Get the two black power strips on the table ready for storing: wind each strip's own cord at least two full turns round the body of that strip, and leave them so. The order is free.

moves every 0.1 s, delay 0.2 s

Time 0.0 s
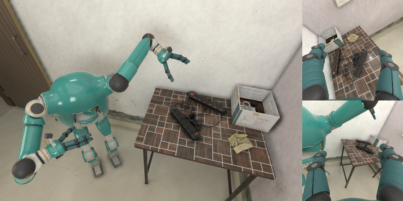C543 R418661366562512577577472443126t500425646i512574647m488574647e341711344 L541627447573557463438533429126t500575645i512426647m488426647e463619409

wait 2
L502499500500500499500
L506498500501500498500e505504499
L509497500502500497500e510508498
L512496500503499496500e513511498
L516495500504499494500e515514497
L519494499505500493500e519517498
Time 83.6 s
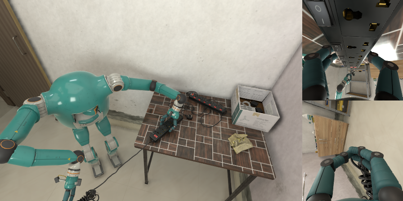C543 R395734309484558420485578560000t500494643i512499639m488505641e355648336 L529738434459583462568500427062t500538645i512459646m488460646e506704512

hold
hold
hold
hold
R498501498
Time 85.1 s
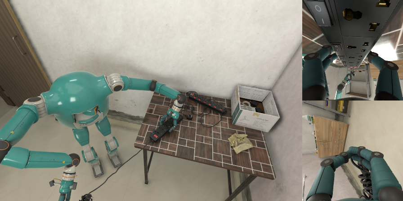C543 R390735305483558420485578560000t500494643i512499639m488505641e350648335 L529738434459583462568500427062t500538645i512459646m488460646e506704512

R488500488e483504498
R488500489e483504498
R489499489e485502499 L502501501500500498500
R489499488
R488501488
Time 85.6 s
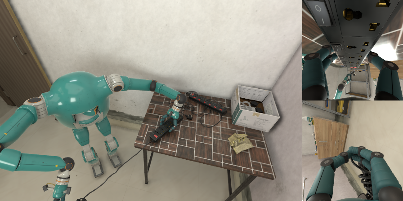C543 R385735300483559421485578561000t500494643i512499639m488505641e342649335 L529738434459583462568500427062t500538645i512459646m488460646e506705512

R489499488
R491500492499501500500
hold
hold
hold
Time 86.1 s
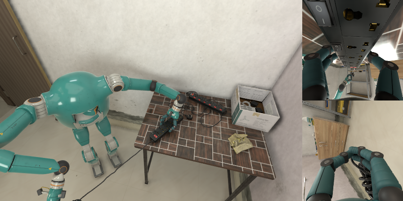C543 R381735296484559421486578561000t500494643i512499639m488505641e336649335 L529738434459583462568500426062t500538645i512459646m488460646e507705512

hold
hold
R492500492
R488500488e487503500
R486500487e484505500
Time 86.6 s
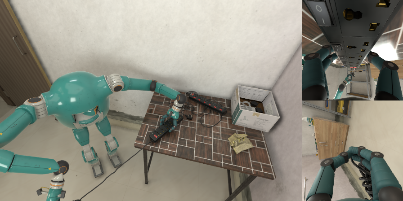C543 R381735296484559421486578561000t500494643i512499639m488505641e336649335 L529738434459583462568500426062t500538645i512459646m488460646e507705512

R485500486499501502500e484506500
R485500485m500485490
R484501485
R486501488m500484490 Lt500469491i500520497m500528495
hold
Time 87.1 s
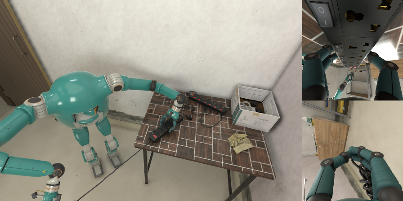C543 R377734292485559421485578561000t500495642i512499639m488506641e330650335 L528738434459583462567500426062t500538646i512459646m488460646e506704512

R491500492m500484490
hold
hold
R498500498
R504499505
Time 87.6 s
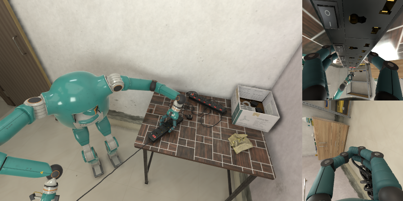C543 R376735291485560421486578561000t500495642i512499639m488506640e328650335 L528738434459583462567500426062t500538646i512459646m488459646e507704512

R504499511
R501499515499503501500
R494499520499504501500
R486499524499505501500
R481498526500506501500
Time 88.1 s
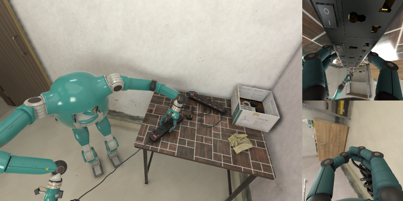C543 R377734297482559421487578561000t500495642i512499639m488506640e332651335 L529738434459583462568500427062t500538645i512459646m488459646e506704512

R479498527500507500500
R479499526500507500500e499500501
R479499526500507501500
R479498527499507501500
R480499526499506500500
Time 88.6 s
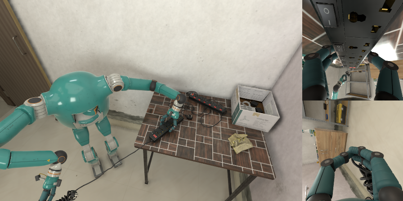C543 R367733312474559423493578562000t500495642i512499639m488506640e330651335 L529738434460583462568500427062t500538645i512459646m488459646e506704512

R487500516500504500500
hold
hold
hold
hold
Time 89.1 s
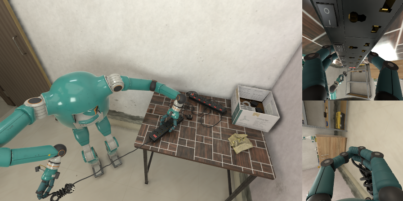C543 R361733321469558425497578562000t500495642i512499639m488506640e329652335 L529738434460583462568500427062t500538645i512459646m488459646e506705512

hold
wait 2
R501499498 L502501502500499499500
R507496490497499500500 L502498501501496499500
R514493482493497499500 L503495499501492499500
R519493478491495498500 L504493497500490499500
